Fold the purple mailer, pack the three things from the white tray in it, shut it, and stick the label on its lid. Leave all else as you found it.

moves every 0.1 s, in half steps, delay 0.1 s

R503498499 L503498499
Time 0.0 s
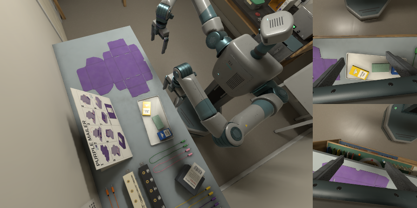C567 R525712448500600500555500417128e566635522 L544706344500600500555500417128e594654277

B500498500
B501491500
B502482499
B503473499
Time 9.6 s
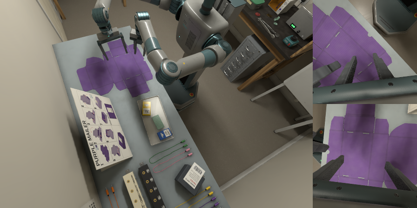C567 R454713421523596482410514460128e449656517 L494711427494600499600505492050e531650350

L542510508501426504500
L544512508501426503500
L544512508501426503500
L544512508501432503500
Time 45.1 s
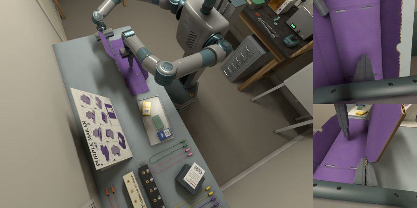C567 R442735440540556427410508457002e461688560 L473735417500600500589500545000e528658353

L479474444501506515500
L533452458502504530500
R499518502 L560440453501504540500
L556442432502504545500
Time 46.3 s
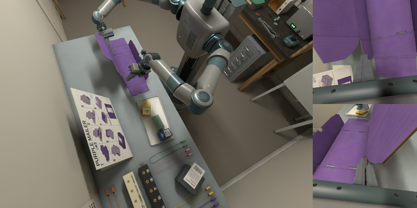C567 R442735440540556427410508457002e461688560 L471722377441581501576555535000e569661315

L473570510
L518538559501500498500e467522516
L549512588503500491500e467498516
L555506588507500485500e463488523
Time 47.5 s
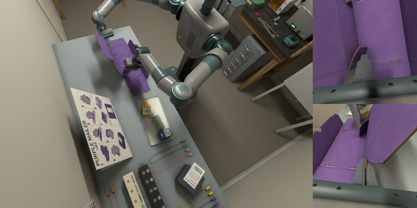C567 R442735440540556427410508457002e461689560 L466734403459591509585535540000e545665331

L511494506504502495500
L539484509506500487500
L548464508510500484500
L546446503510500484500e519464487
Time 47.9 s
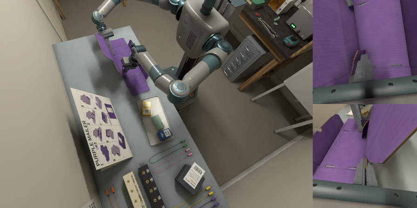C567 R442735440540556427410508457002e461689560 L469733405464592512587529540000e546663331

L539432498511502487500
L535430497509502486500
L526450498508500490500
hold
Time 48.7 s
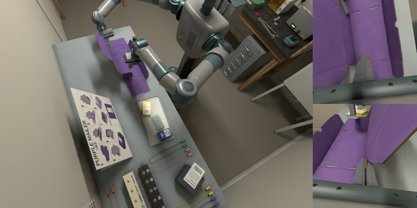C567 R442735440540556427410508457002e461688560 L477720405473595518589517542000e550656328

hold
L507498498
L544496496504500495500
L587492493507500492500
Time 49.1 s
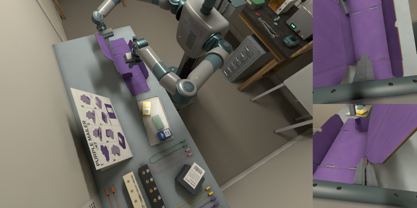C567 R442735440540556427410508457002e461688560 L479719405474595519589516542000e551656327

L617492491508500488500
L628494490509500486500e573500451
L627504498508500484500e561500463
L620520508504500480500e546504471
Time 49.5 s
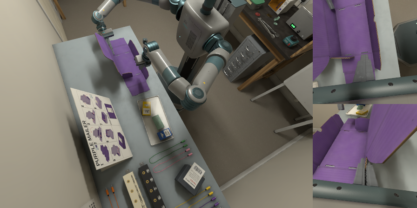C567 R442735440540556428410508457002e461688560 L500718403480595523590508543000e563656319

L589556511501500479500e515524488
L549586506498500480500e492542497
L497588484497500489500
L453566465497500497500
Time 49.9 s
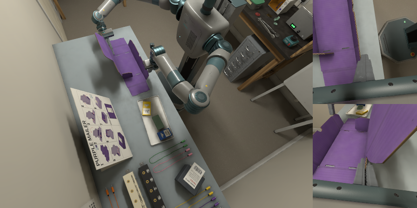C567 R442735440540556427410508457002e461689560 L511731403490597523590499543000e564662318

L425536460
R499518502 L413516469497500501500
L411504494
L416502523
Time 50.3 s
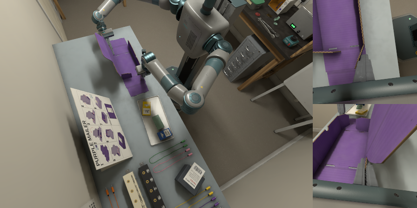C567 R441735440539557427410508458003e461688560 L496735398491597522590499543000e559665320

L432502551
L452500573e432492551
L482498580
L504498575
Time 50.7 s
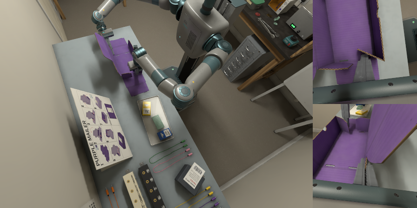C567 R441735440540556427410508457002e461688560 L487735409491597521590499543000e547665329

L513500551
L507498523
L485486493
L468472475
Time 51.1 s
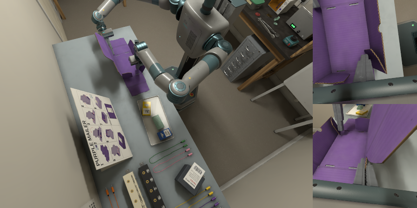C567 R441735440540556427410508457002e460688560 L488735415490597521590500543000e544664332

L466456470
L475444473
L483436475
L487434475500500500535
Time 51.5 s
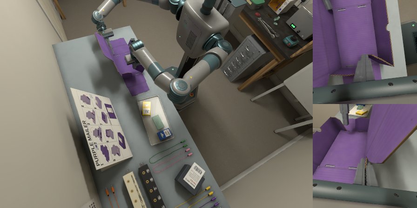C567 R441735440540556427410508457002e461688560 L482726410490597522590500543000e545660332

L499442460502500501500
L513454448504500501540
L525476451503500497537
L525490468500500494500
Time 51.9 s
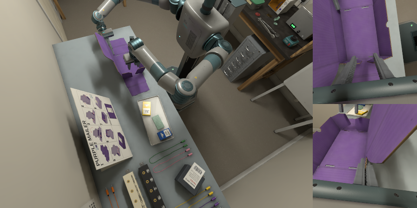C567 R441735440540556427410508457002e461688560 L484717402490597523590499543072e551656327

L515498486500500494500
hold
hold
L503500499
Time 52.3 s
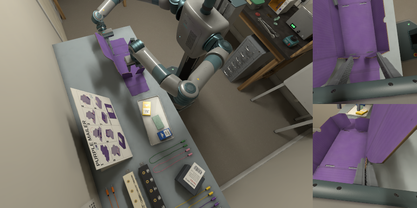C567 R441735440540556427410508457002e461688560 L485717400493597523590497543072e552656327

hold
L504502501
L511516504
L518532508
L517536506
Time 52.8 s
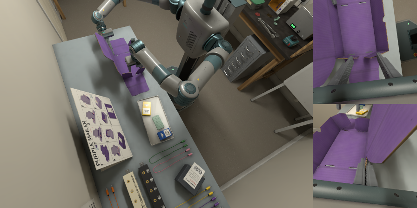C567 R441735440540556427410508457002e461688560 L487720401493597523590497543072e552658326

L508530503
L492520497e495508503
L479520493
L471522492
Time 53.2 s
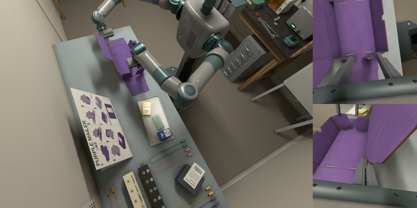C567 R441735440539557428410508457002e460688560 L487723401493597524590496543072e552659326

L470526494
L476528503
L484528511
L489532515
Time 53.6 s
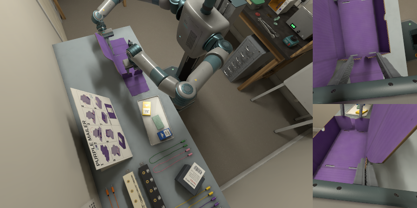C567 R441735440539557428410508457002e460688560 L482724401493597524590496543070e550660328

L492534512
L496536505
L500534500
hold
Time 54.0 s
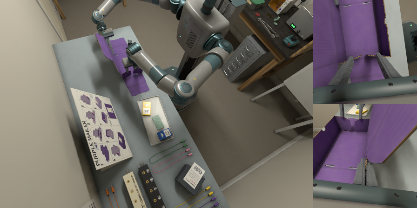C567 R441735440539557428410508457002e460688560 L481724403492597524590497543070e548661329

hold
R501520496502500501528
R501522496502500501538
R496514505
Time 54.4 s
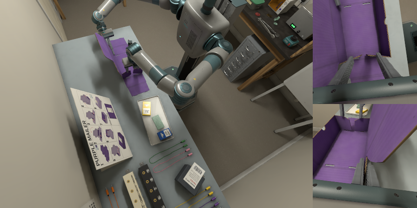C567 R442738440539557428410508457038e460689559 L481724403491597524590497543070e549661329

R490492524
R487484544500500506500
R487482557499500508500
R485480563501500511500
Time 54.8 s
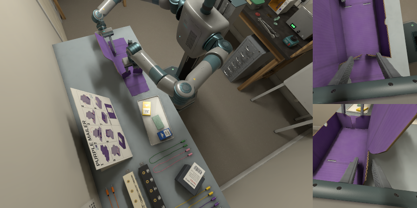C567 R440736447538558428410505457040e463687564 L481724403491597524590498543070e549661329

R488482561501500511500
R499486546501500509500
R509490528504500506500
R520494517507500504500
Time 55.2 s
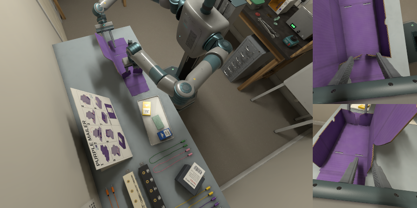C567 R439733456534561428409500458040e467684572 L481724403491597524590498543070e549661329

R522494510509500505500e508482515
R527496507507500511500e509478518
R530498504505500516500e512480521
R533500503505500523500e515484524
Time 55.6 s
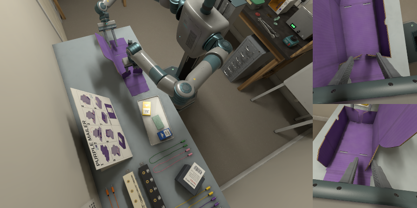C567 R443733457530566431409497458041e469681575 L481724403491597524590498543070e549661329

R534500501505500523500
R537500491507500523500
R539500484509502524500
R540500475508502526500
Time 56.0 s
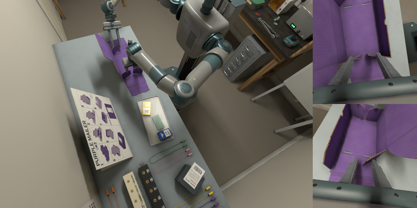C567 R449733457519573434410485458041e471679578 L481724403491597524590498542070e549661329

R539502471508502526500
R535504453509504530500
R527504431509506535500
R503504415504506537500
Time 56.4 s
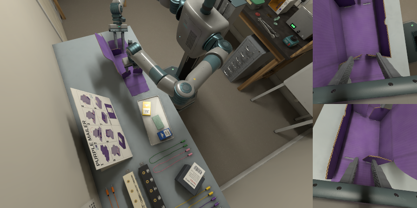C567 R455734449503579438413471459040e467678574 L481724403491597524590498543070e549661329

R482502414502506532500 L506534494497500495500
R476502439501504522500
R487500470
R518492504509504499500 L506534496
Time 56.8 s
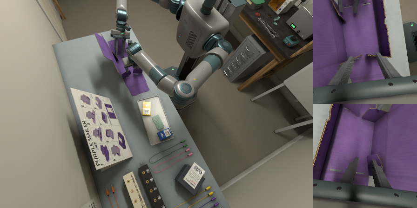C567 R453734438489579440418459461040e461679563 L481724403491596525591498542070e549661329

R544482527518504489500
R545456536524504485500
R530432537528502484500e487446481
R516414535530500485500e486434472 Le492514504
